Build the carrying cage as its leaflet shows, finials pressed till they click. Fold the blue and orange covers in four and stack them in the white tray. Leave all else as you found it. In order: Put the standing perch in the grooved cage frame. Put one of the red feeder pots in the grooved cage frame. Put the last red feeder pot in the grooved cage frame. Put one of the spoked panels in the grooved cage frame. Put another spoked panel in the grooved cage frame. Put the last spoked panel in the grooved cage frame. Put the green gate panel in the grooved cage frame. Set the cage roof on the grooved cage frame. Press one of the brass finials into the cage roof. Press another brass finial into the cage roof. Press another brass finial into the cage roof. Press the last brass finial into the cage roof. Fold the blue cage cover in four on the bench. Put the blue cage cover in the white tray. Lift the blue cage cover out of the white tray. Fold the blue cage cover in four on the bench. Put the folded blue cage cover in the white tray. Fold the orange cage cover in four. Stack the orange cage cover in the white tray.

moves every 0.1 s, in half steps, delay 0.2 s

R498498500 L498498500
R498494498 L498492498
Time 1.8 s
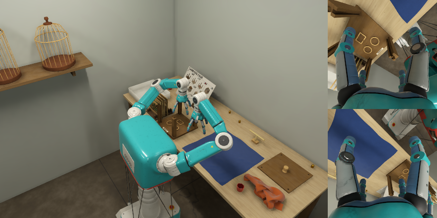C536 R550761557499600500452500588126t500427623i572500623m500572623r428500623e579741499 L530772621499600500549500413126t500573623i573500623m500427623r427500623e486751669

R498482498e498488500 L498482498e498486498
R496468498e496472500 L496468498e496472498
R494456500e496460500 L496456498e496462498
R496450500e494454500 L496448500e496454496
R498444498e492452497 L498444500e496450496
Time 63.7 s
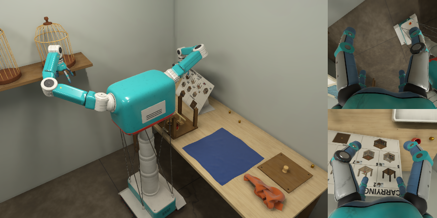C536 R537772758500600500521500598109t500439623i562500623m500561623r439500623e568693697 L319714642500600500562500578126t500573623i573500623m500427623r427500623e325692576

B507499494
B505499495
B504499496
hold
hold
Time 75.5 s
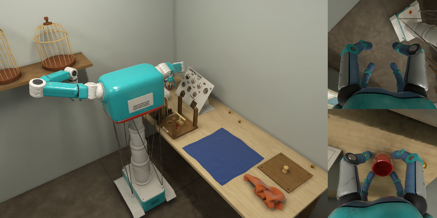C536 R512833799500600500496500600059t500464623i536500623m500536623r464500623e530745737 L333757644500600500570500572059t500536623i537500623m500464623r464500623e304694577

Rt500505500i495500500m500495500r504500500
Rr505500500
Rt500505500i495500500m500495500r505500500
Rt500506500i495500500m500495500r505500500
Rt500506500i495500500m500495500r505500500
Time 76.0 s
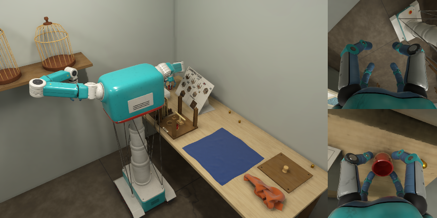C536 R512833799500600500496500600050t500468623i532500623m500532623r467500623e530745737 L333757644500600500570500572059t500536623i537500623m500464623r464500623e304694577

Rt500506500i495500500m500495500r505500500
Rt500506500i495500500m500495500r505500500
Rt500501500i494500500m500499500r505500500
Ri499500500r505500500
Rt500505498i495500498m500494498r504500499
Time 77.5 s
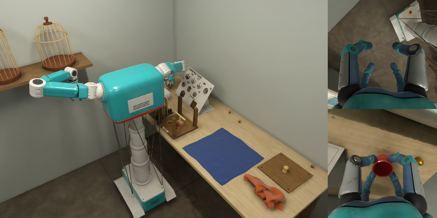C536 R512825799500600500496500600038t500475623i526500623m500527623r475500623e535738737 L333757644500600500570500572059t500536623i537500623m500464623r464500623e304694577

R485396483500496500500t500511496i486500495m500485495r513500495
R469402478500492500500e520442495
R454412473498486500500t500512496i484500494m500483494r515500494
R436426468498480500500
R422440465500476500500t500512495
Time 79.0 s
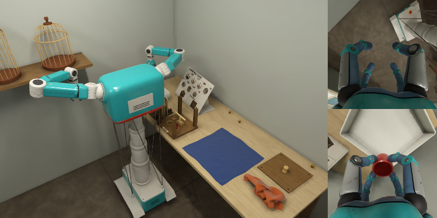C536 R462773774500600501446500584038t500476623i526500623m500527623r475500623e527719744 L333757644500600500570500572059t500536623i537500623m500464623r464500623e304695577

R420482437500476500500
R422488433500478500500
R422494429500478500500
R424496427500478500500
R424496427500478502500
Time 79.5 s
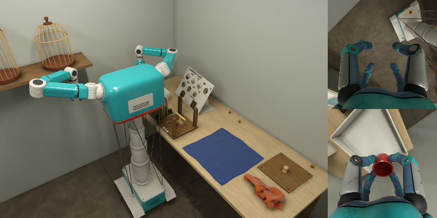C536 R440768758500600500429500570038t500476623i526500623m500527623r475500623e510722749 L333757644500600500570500572059t500536623i537500623m500464623r464500623e304695577

R424494427500478502500e425500507
R424494427500478500500e418500503
R424496427500476500500r516500493
R424496429500478500500
R426496427500478500500
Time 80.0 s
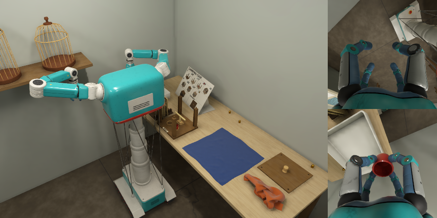C536 R420768738500600500416500554038t500476623i526500623m500527623r475500623e488723751 L333756644500600500570500572059t500536623i537500623m500464623r464500623e304694577

R424494427500478500500
R424494427500478500500
R424494427500478502500
R424496427500478502500
R424496429500478500500
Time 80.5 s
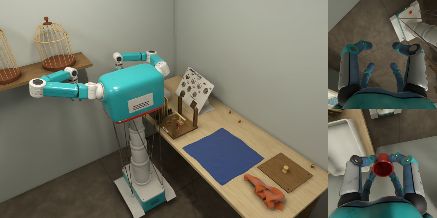C536 R400767719500600500406500535038t500476623i526500623m500527623r475500623e464723744 L333757644500600500570500572059t500536623i537500623m500464623r464500623e304694577

R426494429500478500500
R434494436500480500500
R445496444500484502500
R458496459500488502500
R472496472500490502500
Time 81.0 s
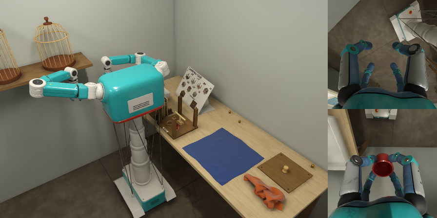C536 R380767701501600500401501517038t500476623i526500623m500527623r475500623e443721732 L333757644500600500570500572059t500536623i537500623m500464623r464500623e304694577

R485496485
hold
hold
hold
R502498498
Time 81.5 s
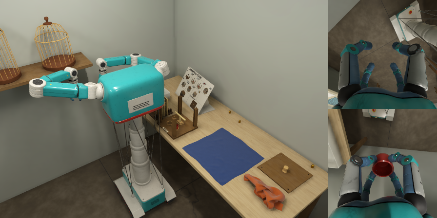C536 R375766696500600500401500511038t500476623i526500623m500527623r475500623e439721728 L333757644500600500570500572059t500536623i537500623m500464623r464500623e304694577

hold
B494500500
B484500500
B473500499
R507494490502500500500m501483493 B463501495
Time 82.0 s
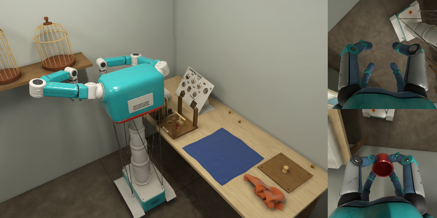C536 R375767695500600499401500511038t500476623i526500623m500527623r475500623e441721726 L334757643500600500569500572059t500536623i537500623m500464623r464500623e307694573

B453501493
B445502493
R500496498 B439502493
B435502495
Rt500512496m501483494 B433502495
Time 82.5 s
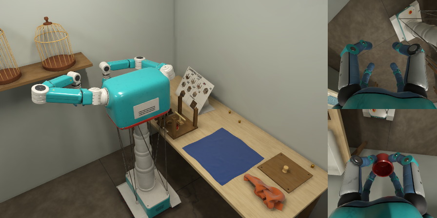C536 R388767674500600500401500511038t500476623i526500623m500527623r475500623e454721704 L347757622500600500569500572059t500536623i537500623m500464623r464500623e320694551

Rm501483494 B433502496
Rm501483493 B436502497
Rt500512495m501483493 B441502498
Rm501483493 B449502499
Rm501483494 B457501500
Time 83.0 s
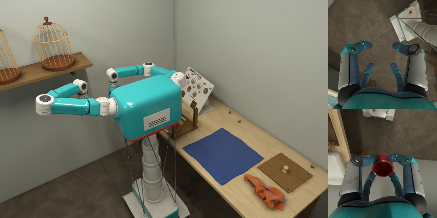C536 R407766644500600500401500511038t500475624i526500623m500526623r475500623e473721675 L365757593500600500570500572059t500536623i537500623m500464623r464500623e338694524

Rm501483493 B467501501
Rm501483493 B478501502
Rm501483493 B490501501
Rm501483493 B497501498
Rm502483494 B500501492
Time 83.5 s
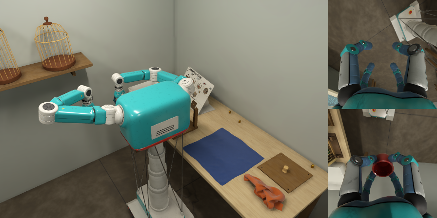C536 R417766629500600500401499512037t500476623i526500623m500526623r475500623e481721662 L375756577500600500570500571059t500536623i537500623m500464623r464500623e345694511

Rm502483494 B501501482
Rm502483494 B501501473
Rm502483493 B500500466
R502498500m502483493 L500498502 B500499458
Rm502483493 B501498451
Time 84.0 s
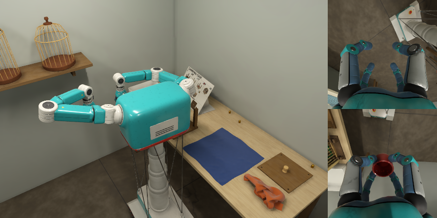C536 R420766632500600500401500517038t500476623i526500623m500527623r475500623e487721661 L375756583500600500574500567059t500536623i537500623m500464623r464500623e342694520

Rm502483493 B501497445
Rm502483494 L502498500 B500496440
Rm502483494 B500494434
Rm502483494 B500492429
R502498502m502483493 B500490425
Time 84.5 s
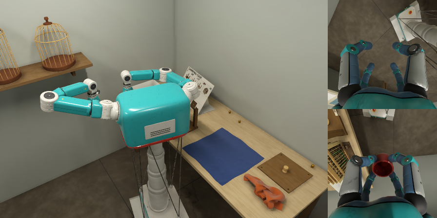C536 R433766642500600500407500536038t500476623i526500623m500527623r475500623e506721657 L380757603500600500585500552059t500536623i537500623m500464623r464500623e334694549

Rm502483493 B500488421
Rm502483493 B501486419
Rm502483494 B502484418
R502498500m502483494 L502498500 B503481416
Rm502483494 B503480418
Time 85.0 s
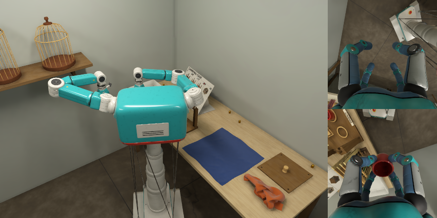C536 R455766652500600500420500560037t500476623i526500623m500526623r475500623e530721646 L393757628500600500597500526059t500536623i537500623m500464623r464500623e334694591

Rm502483494 B503478421
Rm502483493 B503475426
Rm502483493 B503473430
Rm502483494 B502470431
Rm502483494 B501468432
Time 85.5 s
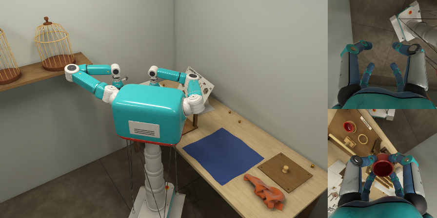C536 R483766657500600500443500582038t500476623i526500623m500527623r475500623e551721628 L416757654500600500600500495059t500536623i537500623m500464623r464500623e348694637

Rm502483494 B501466437
Rm502483494 B501464442
Rm502483494 B501461451
Rm502483494 B500459461
Rm502483494 B499457467
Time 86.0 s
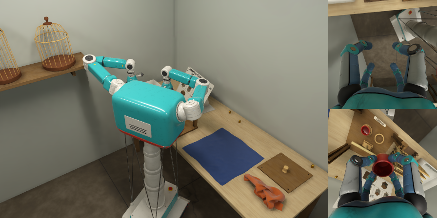C536 R506767655500600500467500595038t500476623i526500623m500527623r475500623e564721609 L441757670500600500595500468059t500536623i537500623m500464623r464500623e371694671

Rm502483494 B499455473
Rm502483494 B498454474
Rm502483494 B498452484
Rm502483494 B497452488
Rm502483494 L494496496 B497451493
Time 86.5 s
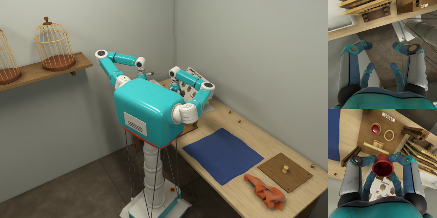C536 R518767652500600500480500598038t500476623i526500623m500527623r475500623e569721600 L456757676500600500590500456059t500536623i537500623m500464623r464500623e384694685

Rm502483494
Rm502483493
Rm502483493
Rm502483493 L498498498
R498496498m502483494
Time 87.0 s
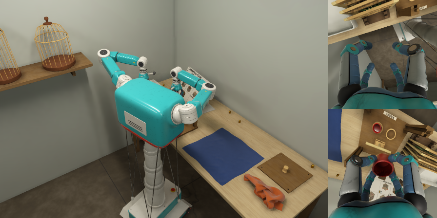C536 R520767652500600500482500598038t500476623i526500623m500527623r475500623e569721599 L458757677500600500589500454059t500536623i537500623m500464623r464500623e386694686

Rm503483494
Rm503483494
Rm503483493
Rm503483493
Rm503483493
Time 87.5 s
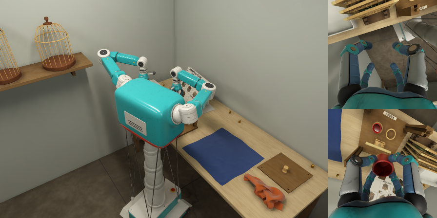C536 R520766652500600500482500598038t500476623i526500623m500527623r475500623e569721600 L458757677500600500589500454059t500536623i537500623m500464623r464500623e386694686

R498500498m503483494 L498502498 B500500500
R498514498i483501494m503483494e498532500 L498514498e500530504
R500532500m503483494e496560500 L500530502e499558508
R504546496500502500500m503483493e498574498 L508544503500502502500e509574515
R503546492i483501493m503483493e500572498 L504546496e509576515
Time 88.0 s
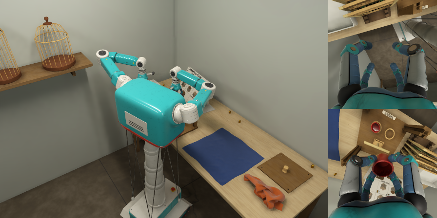C536 R519769653500600500481500598038t500476623i526500623m500527623r475500623e569727601 L457759677500600500589499455059t500536623i537500623m500464623r464500623e385700687

R498546496500500500500i483501493m503483493e496570500 L498546496e501574508
R496536502i483501493m503483494e492562503 L494538500e496568504
R498522502i483501493m503483494e492548503 L496522500e498554502
Ri483501493m503483494e494526502 L498506498500498500500e498532502
Ri483501493m503483493
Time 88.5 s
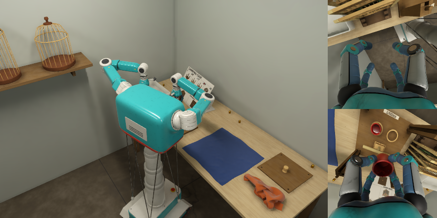C536 R520781652500600500483500599038t500476623i526500623m500527623r475500623e568744600 L458771677500600500588500453059t500536623i537500623m500464623r464500623e386719689

R496496498500498500500i483501493m503483493r516501493 L496498496
Ri483501493m503483493r516501493
Ri483501493m503483494r516501493
R494504500i483501493m503483494r516501493
R484514501500498500500i483501493m503483494r516501493e496492504
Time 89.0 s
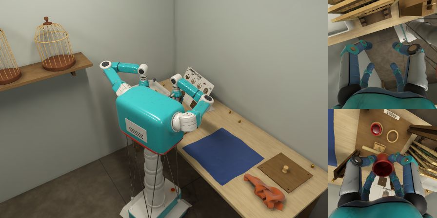C536 R520781652500600500482500598037t500476623i526500623m500527623r475500623e567745600 L458772677500600500589500454059t500536623i537500623m500464623r464500623e386720689

R474526502i483501493m503483494r516501493e494480508
R466536504500496500500i482501493m503482493e487482509
R462546506500496500500m503482493e477502511
R462550506500496500500m503482493
R468556504500496500500m503482493
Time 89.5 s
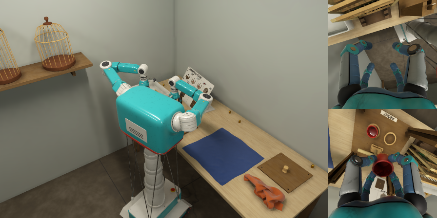C536 R514788652500600500480500598038t500476623i526500623m500527623r475500623e564743602 L458772677500600500589500454059t500536623i537500623m500464623r464500623e386720689

R476558502m503482493 L498496500
R484560501502498500500i482501492m503482493r516501493
R490560499i482501492m503482493r516501493
R496562500i482501492m503482493r516501493
R498564500m503482493
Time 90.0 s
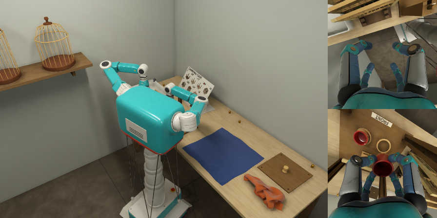C536 R507804653500600500477500597038t500476623i525500623m500527623r475500623e558751602 L458772677500600500589500454059t500536623i537500623m500464623r464500623e386719689

R500560500i483501493m503482493
R500550498i483501493m503482493
R500540498i483501493m503482493
R500530500i482501493m503482493r516501493
R498518500i482501493m503482493r516501493
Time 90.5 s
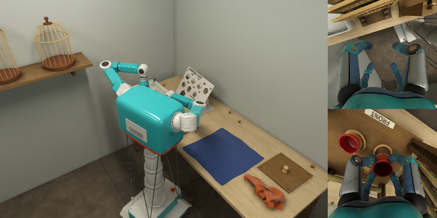C536 R507820653500600500477500597038t500476623i525500623m500527623r475500623e556759601 L458772677500600500589500454059t500536623i537500623m500464623r464500623e386719689

R498506498i483501493m503482493r516501493
Ri482501492m503482493r516501493
Ri482501492m503482493r516501493
Ri482501492m503482493r516501493
R500498500i483501493m503482493r516501493
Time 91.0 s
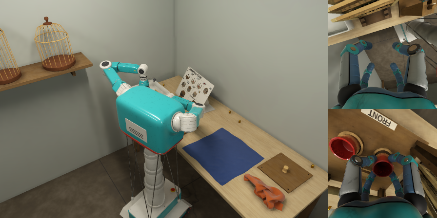C536 R507824653500600500477500597038t500476623i525500623m500527623r475500623e555761600 L458772677500600500589500454059t500536623i537500623m500464623r464500623e386719689

R500500500i483501493m503482493r516501493
R498502500498500500500i483501493m503482493r516501493
R498504500i482501493m503482493r516501493
R500504500i482501493m503482493r516501493
R500504500i483501493m503482493r516501493
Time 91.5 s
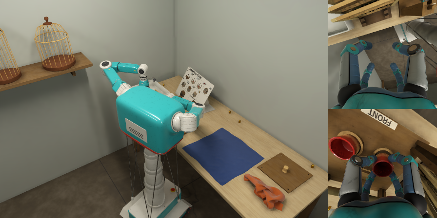C536 R507825654500600500477500597038t500476623i525500623m500527623r475500623e555761600 L458772677500600500589500454059t500536623i537500623m500464623r464500623e386719689

R498506498i482501492m503482493r516501493
R498506498i482501492m503482493r516501493
R500508500t500513495i483501493m503483494r516501493
R500498500i483501493m503483494r516501493 B500500500
Rm503484494
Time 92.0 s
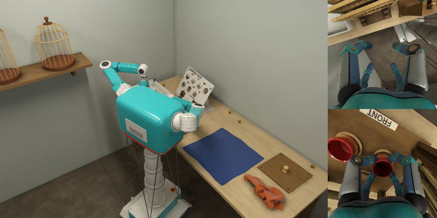C536 R506826653500600500477500597037t500475623i525500623m500526623r475500622e554762600 L458771677500600500589500454059t500536623i537500623m500464623r464500623e386719689

Rm503483494
Rm503483494
R500498500m503483494
Rm503483494
Rm503483494
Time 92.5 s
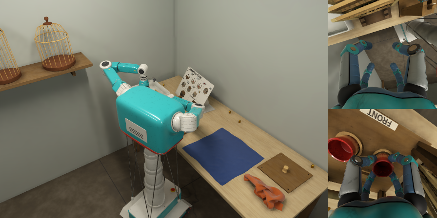C536 R507826654500600500477500597037t500475623i526500623m500526623r475500622e554762600 L458772677500600500589500454059t500536623i537500623m500464623r464500623e386719689

R500500500m503483494
Rm503483494
R500502500m503483494r515500494
Rm503483494
Rm503483494
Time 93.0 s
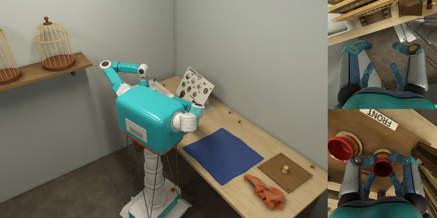C536 R507826654500600500477500597037t500475623i526500623m500526623r475500622e554762600 L458772677500600500589500454059t500536623i537500623m500464623r464500623e386719689

Rm503483494
R500502500m503483494
Rm503483494
Rm503483494
Rm503483494
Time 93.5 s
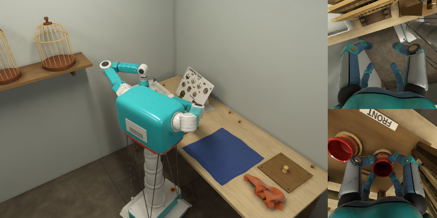C536 R506826653500600500477500597037t500475623i526500623m500526623r475500622e554762600 L458772677500600500589500454059t500536623i537500623m500464623r464500623e386719689

Rm503483494
Rm503483494
R500500498m503483494
Rm503483494
R498502498m503483494
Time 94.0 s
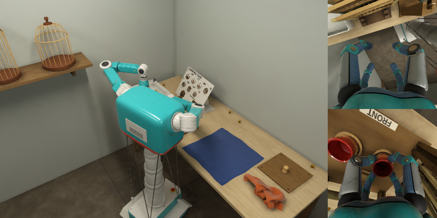C536 R506826653500600500477500597037t500475623i525500623m500526623r475500622e554762600 L458772677500600500589500454059t500536623i537500623m500464623r464500623e386719689

Rm503483494
R498502496i482500493m503483494
Ri482500492m503483494
Rm503483493
Rm503483493
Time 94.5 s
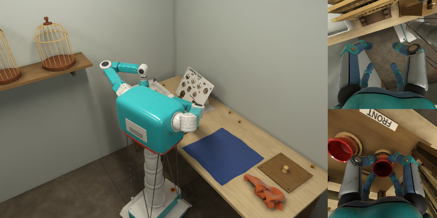C536 R506827653500600500477500597038t500475623i525500623m500526623r475500622e555762600 L458772677500600500589500454059t500536623i537500623m500464623r464500623e386719689

R498498498m503483493
R500500500m503483494
R500502500m503483494
Rm503483494
R498502498m503483493
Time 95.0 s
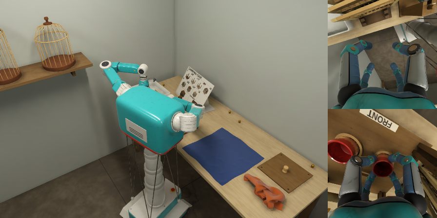C536 R507827653500600500477500597037t500475623i525500623m500526623r475500622e554762600 L458772677500600500589500454059t500536623i537500623m500464623r464500623e386719689

Rm503483494
Rm503483494
Rm503483494
Rm503483494
Rm503483494
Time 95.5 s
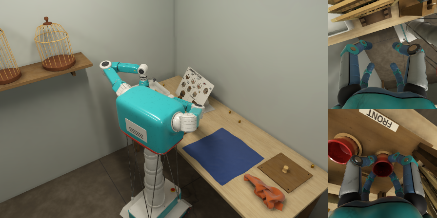C536 R506827653500600500477500597037t500476623i525500623m500526623r475500622e554762600 L458772677500600500589500454059t500536623i537500623m500464623r464500623e386719689

Rm503483494
R500498500m503483494
Rm503483494
Rm503483494
Rm503483494
Rm503483494
Rm503483494
Rm503483494
Rm503483494
Rt500511496i486500495m503486495r512500496
Rt500504499i494500499m501494499r505500499
Rt500499500i501500500m500501500r499500500
Rt500498500i502500500m500502500r498500500
Rt500497500i503500500m500503500r497500500
Rt500496500i504500500m500504500r496500500
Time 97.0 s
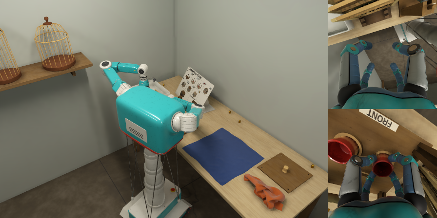C536 R506827653500600500477500597041t500474624i527500623m500528624r473500623e554762600 L458772677500600500589500454059t500536623i537500623m500464623r464500623e386719689

Rt500491500i508500500m500508500r492500500
R498496498m500506500
Rt500495499
hold
hold
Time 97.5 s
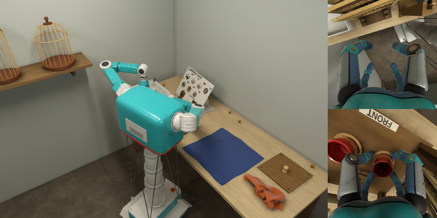C536 R506827653500600500477500597057t500465624i535500623m500535624r465500623e554762600 L458772677500600500589500454059t500536623i537500623m500464623r464500623e386719689

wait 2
L500494498
R500488498e494504494 L500482498e500496502
R500470498e491496489 L498468500e502486504
R498454498e489484489 L498454500e502476504
R498446498e491476491 L498444498e502470504
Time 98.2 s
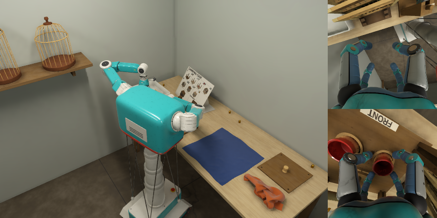C536 R507824653500600499477501597058t500464623i536500623m500536624r465500623e554762599 L458768677500600500589500454059t500536623i537500623m500464623r464500623e386718690

R498444498e491474491 L500444498e504466502
R500448500e490472493 L500448498e504466502
R500456500e490472493 L500456500e502468502
R498456498e490472493 L498456500e502468502
R498460498e489476491 L498460498e502472502
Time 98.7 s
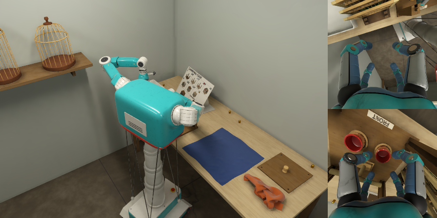C536 R507811653500600500477500597058t500464623i536500623m500536624r465500623e551755596 L458755677500600499589499454059t500536623i537500623m500464623r464500623e386709690

R498472498e485482491 L500472498e502480502
Re488496493 L500488498e502494502
Le500504502
Re498506500 Le500504500
hold
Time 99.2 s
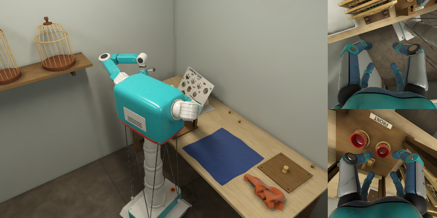C536 R506806653500600500477500597058t500464623i536500623m500536624r465500623e549751594 L458749677500600499589499454059t500536623i537500623m500464623r464500623e387705691

hold
R502472498t500494500i506500499m500506499r494500500 L506498506500498500500t500494500i494500500m500506500r506500500
R504446496t500486500i514500499m500514499r485500500 L513502515500496500500t500488500i488500500m500512500r512500500
R506422494t500480500i520500500m500520500r480500500 L521506523500494500500t500488500i488500500m500512500r512500500
R508404495r484500500e533448518 L524510528502490500500t500496499i495500499m500505499r505500499
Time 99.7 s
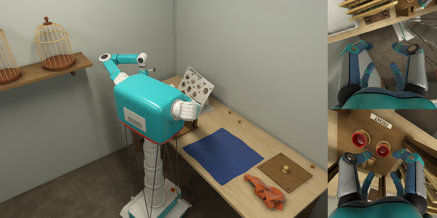C536 R507800653500600500477500597069t500459623i541500623m500541623r459500623e550750595 L459750678500600499589500455050t500531623i532500623m500468623r468500623e388707692

R510396493e544420527 L526510530502490500500t500488495i482500493m500518493r518500493
R515398489500498498500e551408523 L528510530500490500500t500497499i495500499m500505499r505500499
R528412472500490500500e564410508 L528510530500490500500t500489496i485500494m500515494r515500494
R545430453500482500500e579422487 L528510530502492500500t500503502i505500503m500495503r495500503
R560458436500476500500e584456465 L528510528502492500500t500497499i494500498m500506498r506500498
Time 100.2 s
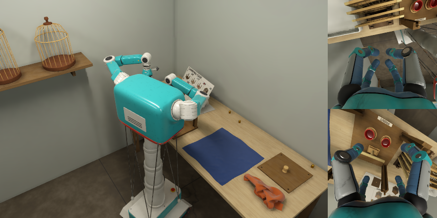C536 R511776650500600500474500597099t500443623i556500623m500556624r444500623e563731599 L466753687500600499593500463022t500519621i517500620m500483620r483500620e395713695

R567482426498470500500e583486449 L528512526500492500500t500506503i508500504m500492504r492500504
R571492424498468500500e582486441 L530512526500492498500
R571492426498468500500e580474435 L530514526502492498500e525504510
R571492424498470500500e575478429 L531516524502492500500e525494510
R569494424498470500500e567486424 L531516522500492500500
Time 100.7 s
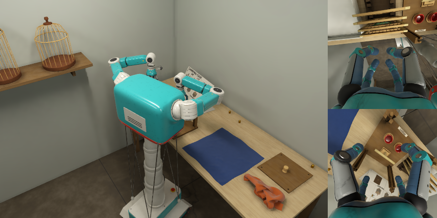C536 R529770631501600501450500587100t500443623i556500623m500556623r444500623e585722586 L475757694500600500595500470030t500522623i521500623m500479623r479500623e403716698

R569494424498468500500e561492418 L531516522500494498500
R569496424498468500500 L529518522500494498500
R565502422498468500500 L527522518500494500500
R563510420498468500500 L527526516502496500500
R557518417500468500500 L523530513502496500500
